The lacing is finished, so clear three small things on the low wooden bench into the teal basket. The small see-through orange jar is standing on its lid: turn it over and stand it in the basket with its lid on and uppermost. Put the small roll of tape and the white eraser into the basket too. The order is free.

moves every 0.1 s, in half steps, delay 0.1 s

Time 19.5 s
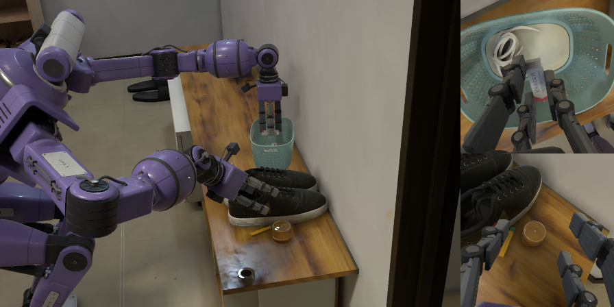C531 R506733576558574535554497416070e427668483 L519749693505600494494495400018e433684702

R527570511491520525500 L502584500520510482500
R523560511492518521500 L500568498513506487500
R517546508494514515500 L500550498509502493500
R509526505497508510500 L500530498
R504512502498504504500
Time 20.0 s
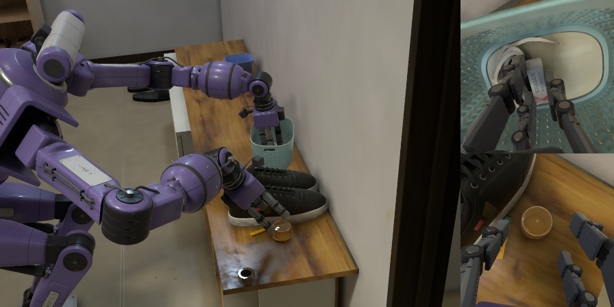C531 R511746579549584524543500410070e437679493 L519763693513599503490505401018e428692704

hold
hold
hold
hold
R510522503 L500502500500500500513
R519546508
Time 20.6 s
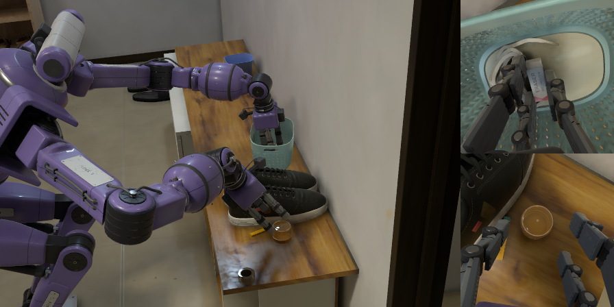C531 R512749579549584523543500410070e438681494 L519763693513599504490505401018e428692704

R523558511 L500502500
R521552508
R515540508
R511526505500500498474
R506514503
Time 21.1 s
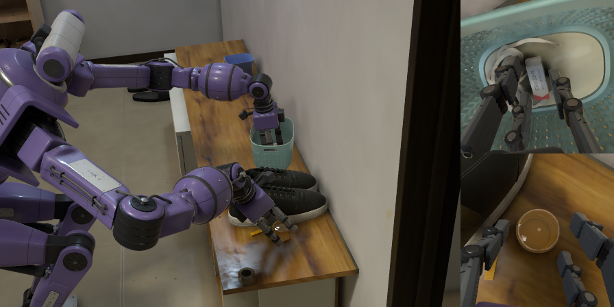C531 R517760581549584523543500410070e440688499 L519763693513599504490505401032e428692704

R502506502
hold
hold
hold
hold
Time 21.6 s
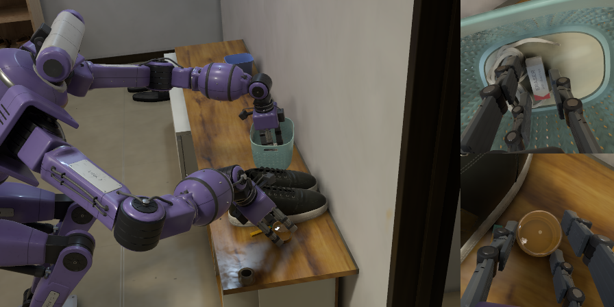C531 R517761582550584523543500410049e440689499 L519763693513599503490505401032e428692704

R500500498500500500493
R500500498500500500504
R500500500
hold
R500496500502500502500 L500496500498502500500
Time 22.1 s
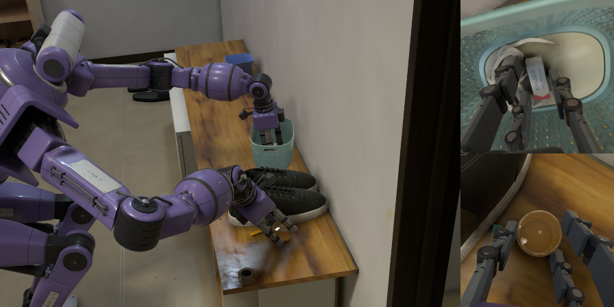C531 R517761581549584523543500410049e440689499 L519763693513599503490505401032e428692704

R496476500507504509500 L500476500494502497500
R492450497515506514500 L500454500489502495500e489478525
R488430497520508520500 L500432498485502492500
R487420494523510525500 L500418498481502492500
R485418494525512527500e492448479 L497416494479504492500
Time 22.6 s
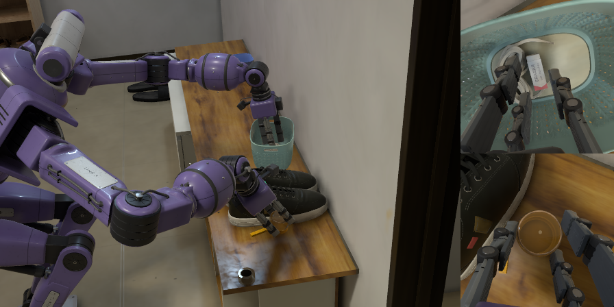C531 R514745580537586534534521408049e439681495 L519746693519598490488492401031e425687711

R484416496525510525500e490454481 L491418489477504491539
R484418498525510525500 L482424482475504491500
R484422500525510527500 L475432475473506489500
R481430504527510527500 L467442468471506489500
R481436506525512527500 L460450461471504491500
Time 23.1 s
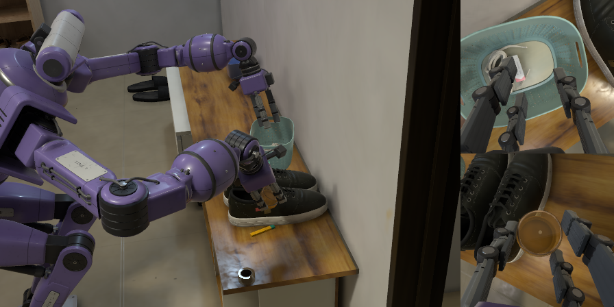C531 R510726580523584550518547414049e436672491 L514729687527591469482473405062e415684721

R479444512525512527500 L455456457473504491500e447498538
R476450515525510525500 L453462454473506489500e443498538
R474458519525510525500 L449464452471506489500
R471464523525510525500 L447466450471504489500
R471472529525510525500 L447468450471504489500
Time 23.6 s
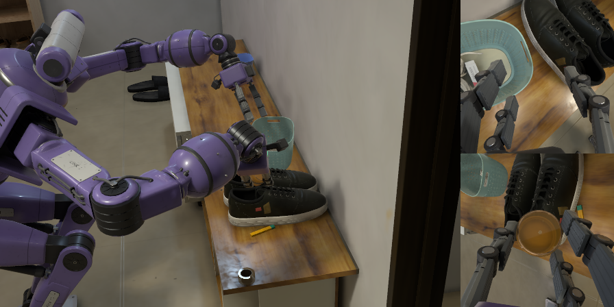C531 R503712585509574567495568426049e433670488 L500718675535577447474453415071e399684731

R468478533525512525500e494500495 L445468448471506491500
R466484534525512527500 L445468448471506491500
R464484534525510525500 L445466448471506489500
R464484536525510525500 L443464447471506489500
R464482538525510525500 L443464447471506489500e448508514
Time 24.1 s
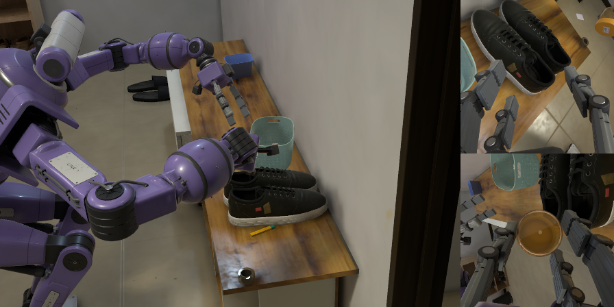C531 R494707594502557582470579446049e431672486 L485708660539557427465436431071e384685737

R461482542525510525500 L443466447473506489500
R459482544525512525500 L443466447473504491500
R457482543525512525500e489512493 L444466445471504491500
R457480543525510525500e491510493 L446466444471506489500
R457480543525510525500e492522497 L456472443473506489500
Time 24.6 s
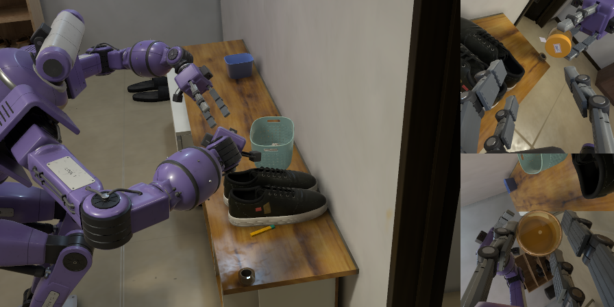C531 R481701607500534594444578472049e428675484 L469698644540530414454425453071e372692739

R459482544524510523500e490542499 L470478444477506489500
R468484535518508518500e490548501 L489490451483504492500
R477490524515504514500e492538501 L504502462488502497500
R489494511507502507500e496526504 L508502479492502499500
R496498504e498512502
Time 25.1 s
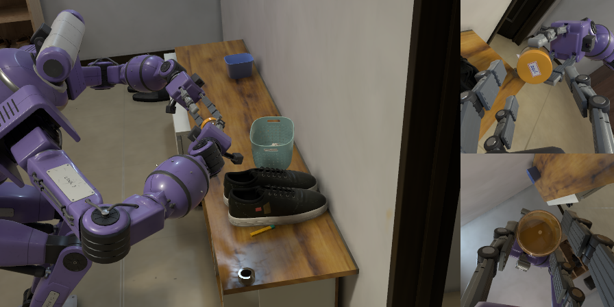C531 R474699614502522598433573485049e426684484 L467696634539517410449422463071e373702735

R500500500500500500500e500502500
hold
R500500500
L500502496
L508506479502500498500
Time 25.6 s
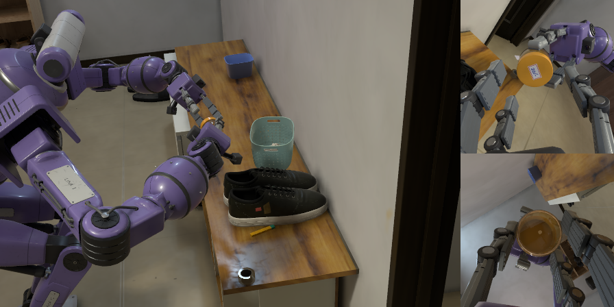C531 R474698614502522598433573485049e426684484 L467696634539517410449422463070e374703734

L519508460
L521508458
L513506469500500502471
R500500500 L506504483
L503502494
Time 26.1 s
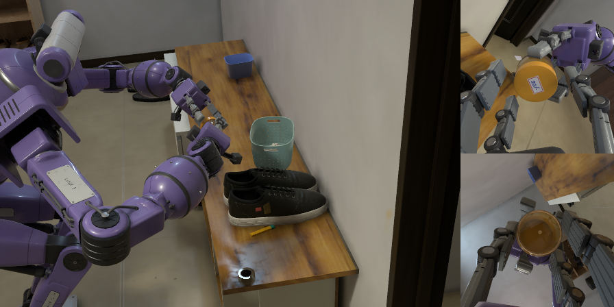C531 R474698614502522598433573485049e426684484 L471698625539518410449422463070e382704732

hold
hold
L500500500
hold
L500500500502498500493
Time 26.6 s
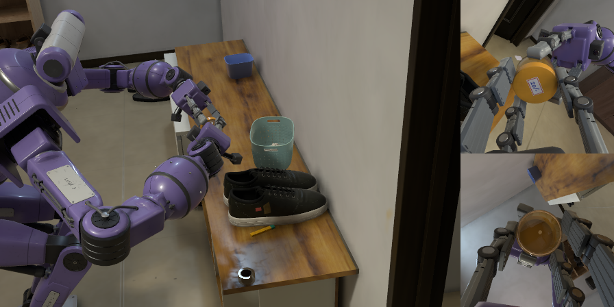C531 R474699614501522598433573485049e426684484 L471698625539518410449422463047e382704732

hold
L502500500500500500500
hold
hold
R498500500500500500517 L500500500
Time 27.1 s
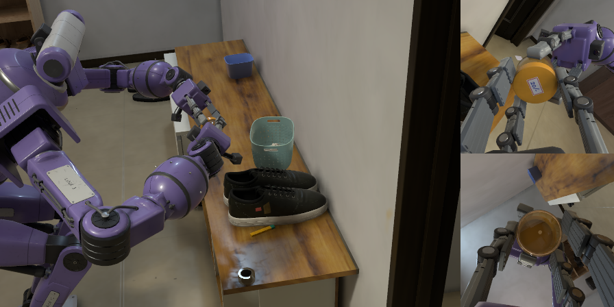C531 R474698614502522598433573485049e426684484 L471698625539518410449422463047e382703732

hold
R500500500
hold
hold
hold
R501500494 L500500504
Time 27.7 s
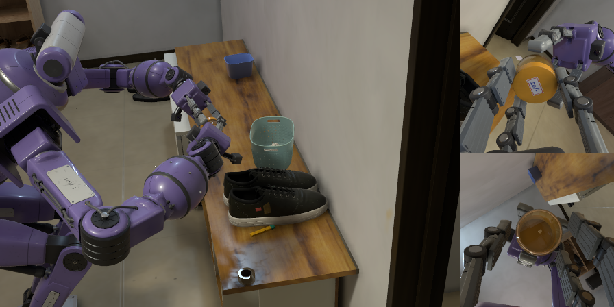C531 R474698614502522598433573485066e426684484 L471698625539518410449422462047e382703732

R506500468498498498500e481506488 L492498531504500500500
R509502439496498496496e462514478 L491498559508500503500
R506506424487494489500e463490474 L511512568517498510500
R505512422480490480500e469462472 L539530565526498515500
R502514428476488477500e475448475 L554540558532498518500
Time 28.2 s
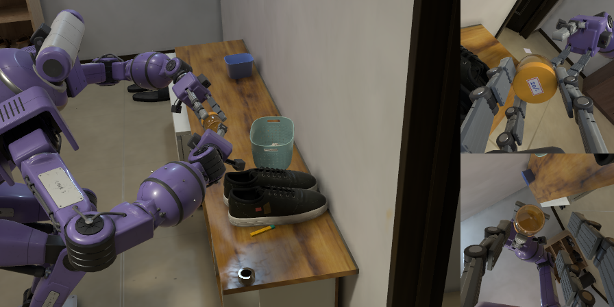C531 R476700599500530595441577476062e418682479 L474701639539531413455425453047e379695736

R499516434474488477500e478446479 L557540553534496518500
R499514436474488477500e480446484 L559540551534494516500
R499514437474488477500e479444486 L559540551534496516500
R499514439474488477500e481440490 L559540551534496516500
R497514439476488477500e477450489 L559540553534496518500
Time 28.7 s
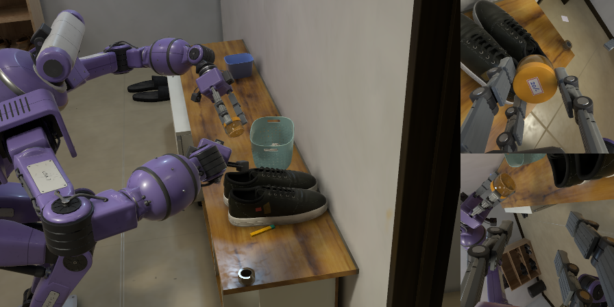C531 R476704581499552585462579452062e412666474 L490712653533562429468437430047e394686733

R497514439476488477500e475472489 L559540553532496516500
R499516439474488477500e473498487 L561544551532496516500
R499512436474488477500e473506487 L563542551534496516500
R497516435476488477500e471510487 L563544551536494516500
R499514437476490477500e473520489 L562544553534494516500
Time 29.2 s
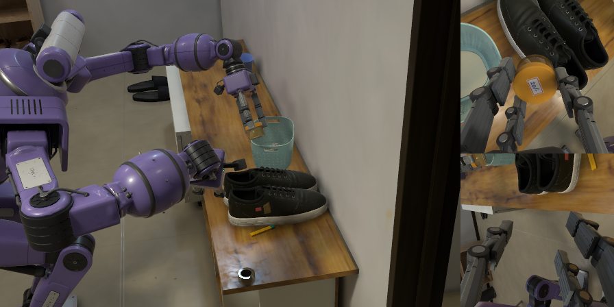C531 R475708562505571570488570430062e404664471 L508725669521587456480459411047e413683723

R499514437474490477500e473526489 L560546553534496516500
R499514436474490477500e469526489 L555552546534498516500
R499516436474488477500 L548562540535496514500
R501518440474488477500 L535576530535496514500
R504524446476490479500 L522590519535498514500
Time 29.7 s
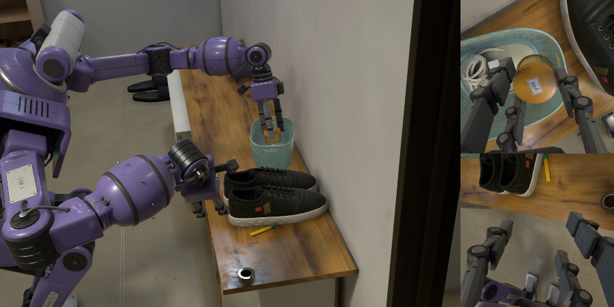C531 R475711547515582555508554416062e396672468 L520739680509598482487483402047e432681704

R507532453476490479500 L511590507531498513504
R509538459474488477500 L504580502525498511500
R514544467474488477500 L500562500515498506500
R519554478476490477500 L498546498
R525566491476490477500e504488500 L498526498
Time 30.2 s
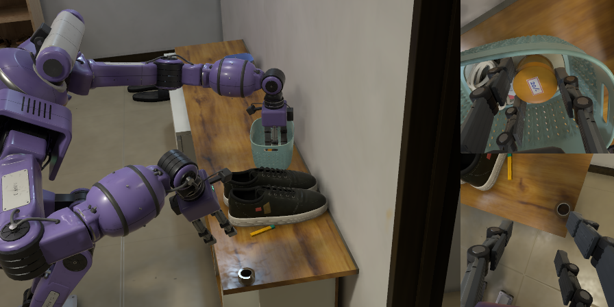C531 R479725536530589536528527408062e391676467 L521759681500600500489500401047e438687692

R528576501474490477500e518464502
R531582508476490477500e533452508
R531580511478490477500e545456513 Le500504502
R525564511484492482500e543466515 Le500500500
R517542508489494487500 L500502498
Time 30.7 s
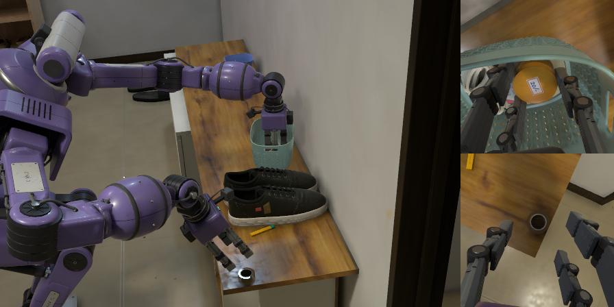C531 R486744538543588522539504408062e401665469 L521759681500600500489500401047e438687692

R508522505495498493500
R502506502498500498500
R500500500
hold
R502504500 L500502500500500500511
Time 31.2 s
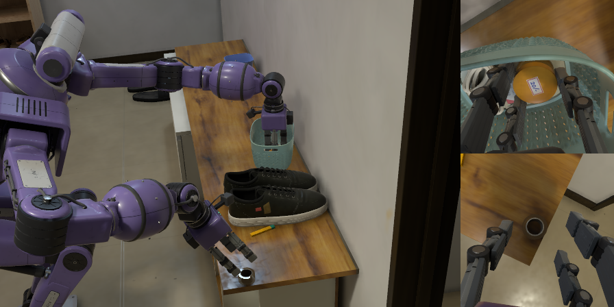C531 R487746538546587520540500409062e402665470 L521759681500600500489500401047e438687692

R512524503
R519546506
R523556511
R519554510
R515540508
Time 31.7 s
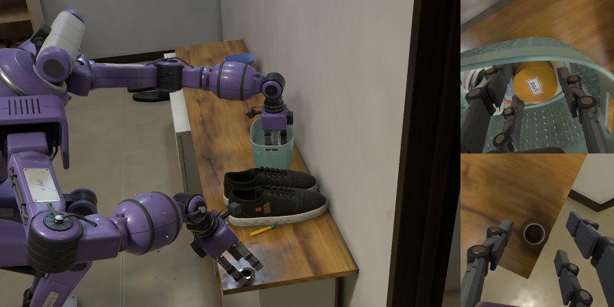C531 R492759540545587520540500409062e405680472 L521759681500600500489500401058e438687692

R509526505500500500473
R506514503
R502506500
R500502500
hold
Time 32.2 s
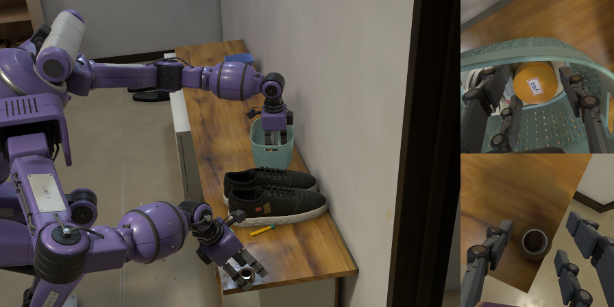C531 R493761541545587520540500409062e406685473 L521759681500600500489500401058e438687692

hold
hold
hold
hold
hold
R496474498509502505500 L500478500496504496500
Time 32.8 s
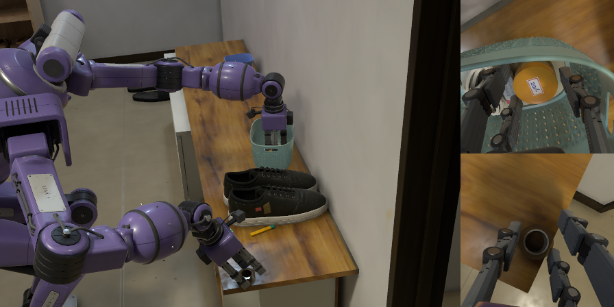C531 R493761541545587520540500409041e406685473 L521759681500600500489500401058e438687692

R492444497519502510492 L500456498493506493500
R488420497525500513500e489408487 L500436500489506491500e481474542
R487412494528502515500e483404490 L498428498485508488500e476472550
R486408496532502518500e473438489 L493424493483510486500e468476557
R486408502532502518500 L486428484484512484500
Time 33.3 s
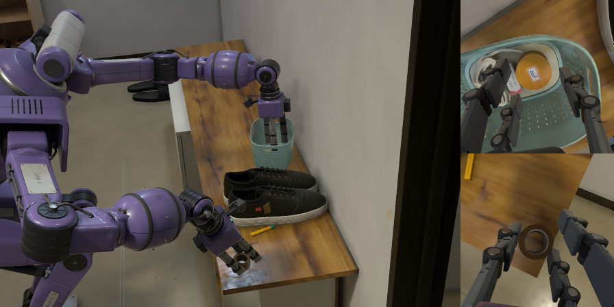C531 R491744540537585537537523410041e402665470 L521744680509599491483493402058e432682704

R487414505532502518500 L477438475482512484500
R487420509532500518500 L469446470482512484500
R488428517532500518500 L463452468482512484500
R489438523532502516500 L460458463481514486500
R489448529534502518500e500550504 L458462461481514486500
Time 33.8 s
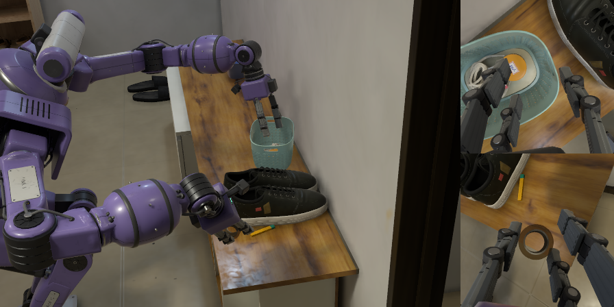C531 R487722542524576561529554421041e396674468 L513728673523594474470482407058e419680718

R490456535534502518500e505562509 L456464459479512486500
R491466541532500518500e509568513 L454466459480512484500
R491474545530502517500e514574520 L452468458482512484500
R490480553532502516500e510572521 L453466456481512486500
R492486557532502516500e510562521 L453464456479514486500
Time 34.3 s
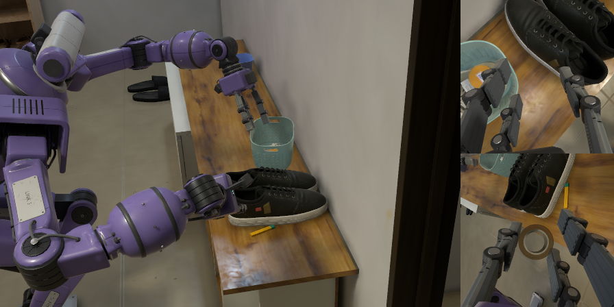C531 R484712553514557581516579441041e399692472 L501718662533584456456473415058e406680728

R491486559532502518500e510554521 L453464456480514484500
R491488561532502518500e508550521 L451466456482512484500
R491488561532502516500e507552525 L451464456482512484500
R493488562532502516500e505552527 L451464456482514484500
R493486564532504518500 L451464456482514484500
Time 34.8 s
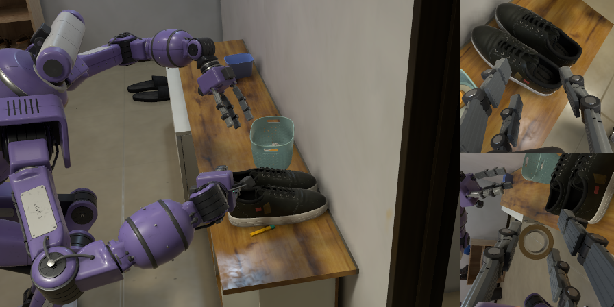C531 R482708570509532594502595468041e401706478 L487708650539569439441467426058e394678735

R491486565530504517500 L451462454480512484500
R490488567530502515500e501576548 L451462454480512484500
R490486569532502516500e502584559 L453464454482514484500e471496511
R490486571532502518500e500572556 L455466455482514484500
R492486572530502517500e498560552 L457468453482512484500
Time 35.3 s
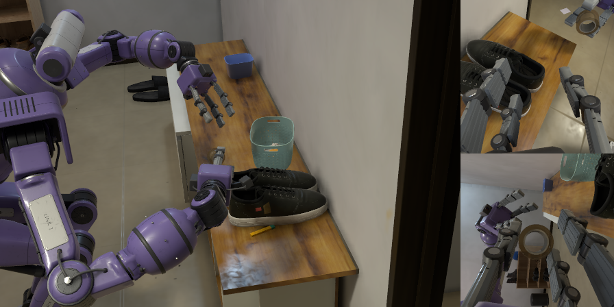C531 R479704591508501600483599500041e402725491 L473697636540549423427466441058e385677738

R492486570530502515500e496556554 L465476452483512486500
R491488565528502515500e494552554 L477484453485512488500
R492492551523502513500e493540544 L493496459487508490500
R496494536515502508500 L506506468491504493500
R498496516508502505500 L508506483
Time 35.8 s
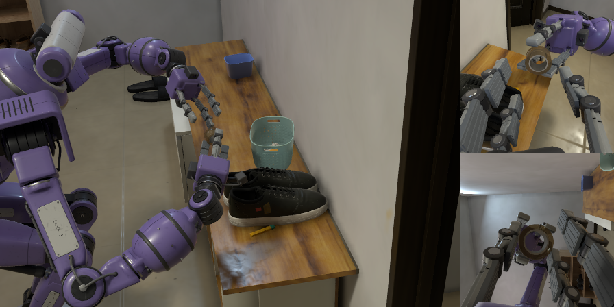C531 R477701606511480597472593522041e401737504 L468693625538536415419468451058e386686736

R500500504
hold
hold
R500500500
hold
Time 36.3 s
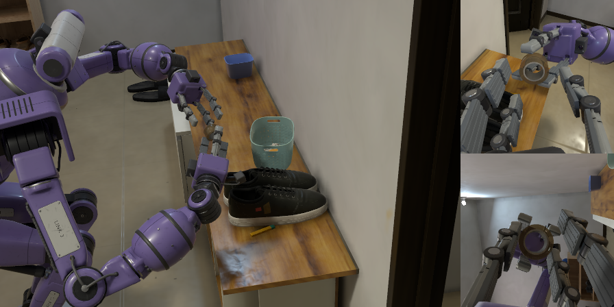C531 R477701607512478597471592524041e401737505 L468694624538534414419468451058e387686736

L503504490500502500500
L513512471
L518514464
L513512469
L506508481500500500470
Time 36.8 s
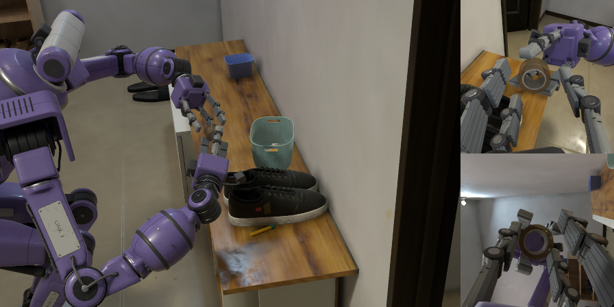C531 R477701607511478597471592524041e401737505 L471697617537534414418468452058e393691732

L503504490
hold
L500500500
hold
hold
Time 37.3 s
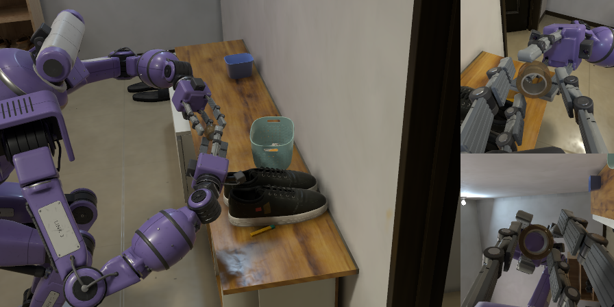C531 R477701607511478597471593524041e401737505 L472697616537534414418468452036e394691732

hold
hold
hold
R500500500500500500515 L500500498500500500490
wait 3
L500500500
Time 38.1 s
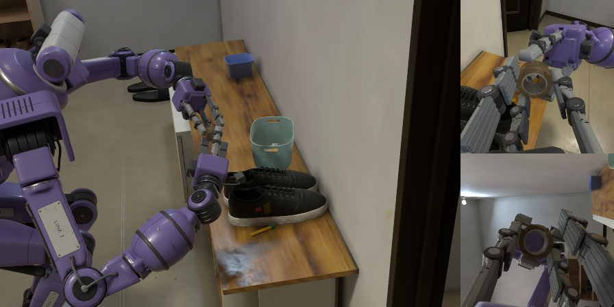C531 R477701607511478597471593524042e401737505 L472697616537534414418468452035e394691732

hold
hold
hold
R502506484498500498500 L496496516500502500500
R505514458494500495500 L489490545502502498500
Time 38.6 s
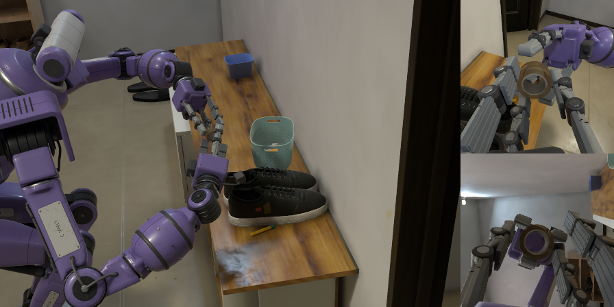C531 R477702605511479597472593523056e400737504 L471696619536534414418468453034e393691732

R508516447487498490540 L496498568512506499500
R507510456478498483540e511462459 L517518578524512499500
R505508470472498479540e519452454 L535534580530516497500
R503506476470498477540 L542540575530516497500
R500504478470498479540 L544542571532516498500
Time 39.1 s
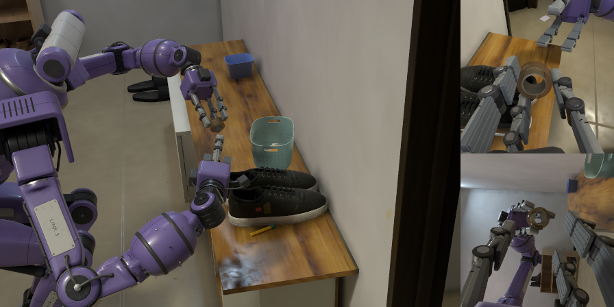C531 R479704595508497600487599504062e402728494 L477702637529551419413479456034e391687734

R502504480470498479540 L547544570535516496500
R502504482470496477540 L547544570535516496500e538486486
R502504484470496477533 L547544570534516498500
R502502484470498479500 L546544572535516496500
R502502482470498479500e513442469 L546546572533514496500
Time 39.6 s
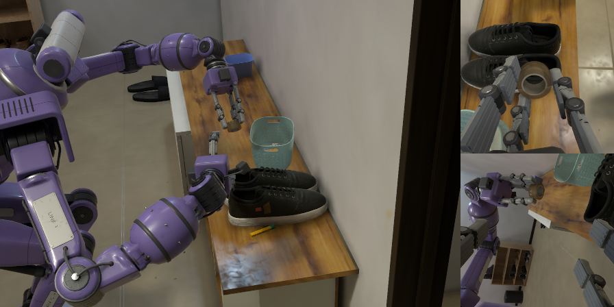C531 R479706590508524597508597476128e407715486 L489714657519573434406494467034e401685730

R502502482470498479500 L548546572533514496500
R502502484470498479500 L550546572535516496500
R502502482470498477500 L550548574535516496500
R502504480470498477500 L550548576535514496500
R502504480470498479500 L550548576535514496500
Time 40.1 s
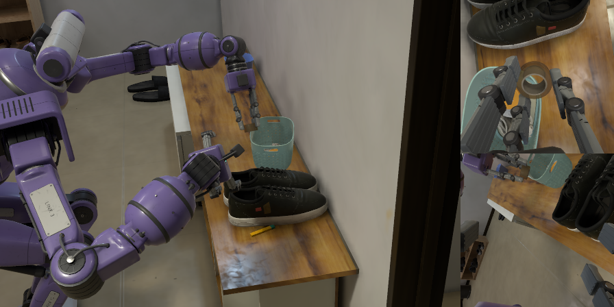C531 R480706585515550585530580448128e409700479 L504728679513590459402506482034e413684723

R502502480470498479500 L550548574535516496500
R502502480470498479500e504440482 L550550574535516496500
R502502480470498479500 L548552572535516496500
R502502478470498477500 L545558565537516496500
R503502476470496477500 L540564559537514494500
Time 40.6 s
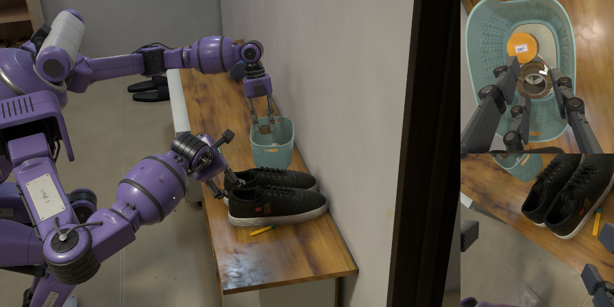C531 R480707579526568569546554429128e410685475 L516743698511598486401511501034e424683712

R503502474470498479500 L530568542533514494500
R503502474470498479500 L514572522527512495500e508518485
R503502474470498479500 L505564507521510496500e503518492
R503502472470498479500 L502548500e501518494
R503502472470498479500 L500530500
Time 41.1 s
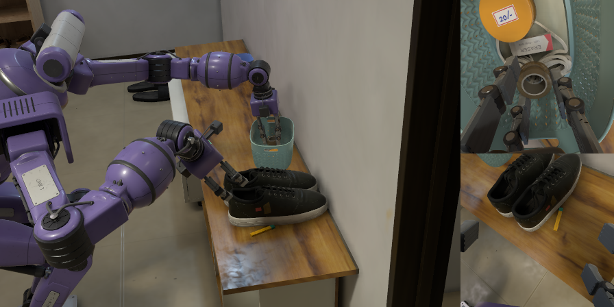C531 R481708572539577551555525420128e409673473 L519758702513599502401513511034e427688708

R503500474472498479500 L498512500502500500500
R502500478478498481500
R502502484483498488500 L500504498500500500500
R501502490489500493500
R500500496 L500502502
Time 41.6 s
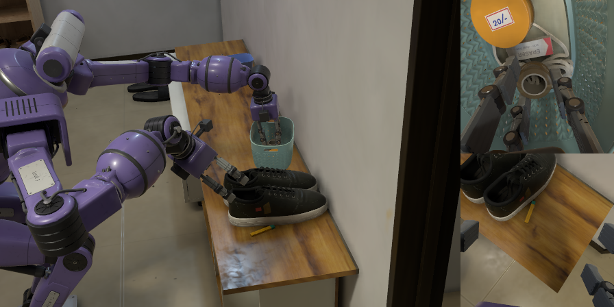C531 R482708567550579536558501419128e408666472 L519759702513599503401513511034e427689707

hold
R502500500500500500500 L500502500
hold
R500500500
L500502500500500500516
hold
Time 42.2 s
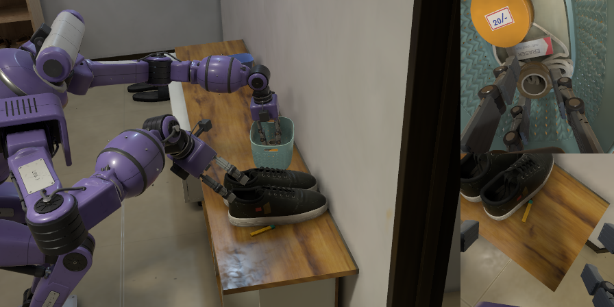C531 R482708567550579536558500419128e408666472 L519759702514599503401513511034e427689708

hold
hold
hold
hold
L500486500500500498500
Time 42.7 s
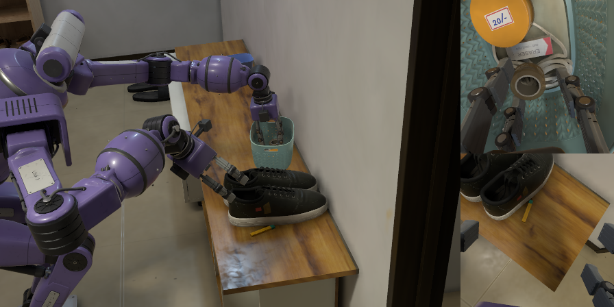C531 R482708567550579536558500419128e408666472 L519759702513599503401513511050e427689708

L500456500503500494500
L502428500505500491500
L502410500508500487500
L500404504508500483540
L495404511510500483540
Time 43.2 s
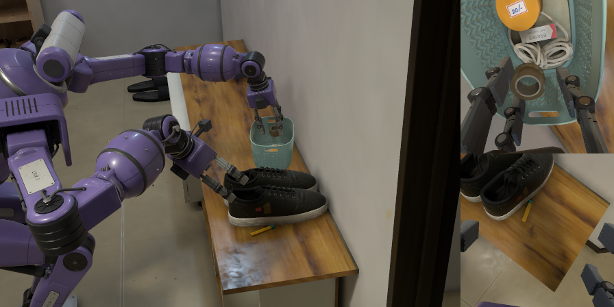C531 R482708567550579536558500419128e408666472 L519737703526596510404525512050e422682716

L483414526510498481540e456458547
L471430547511498477540
L459446562511500475540
L456458568511500477540
L461466560510500483535
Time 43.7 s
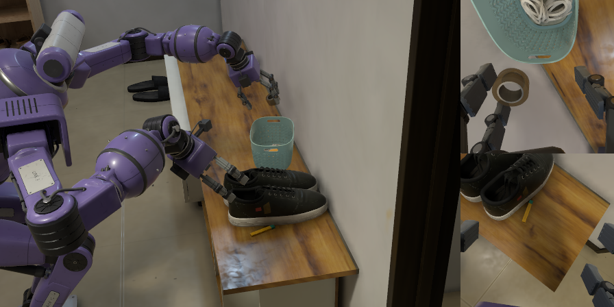C531 R482708567550579536558500419128e408667472 L509721717546587520411543515118e404672731

L469474547507500489500
L481486530503500494500
L492494513
hold
hold
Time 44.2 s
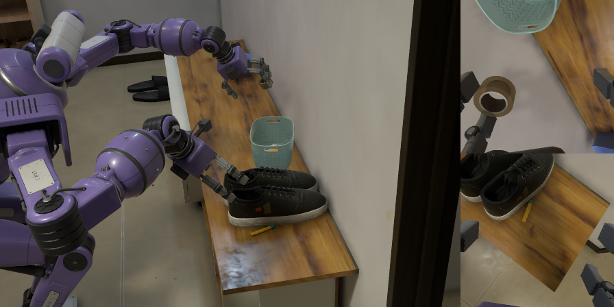C531 R482708567550579536558500419128e408667472 L506718722549584522413546516128e395667735

hold
L510508481497498508460
L520514462492496517460
L530518447487494523460
L533520441485494525500
L531524441485494525460
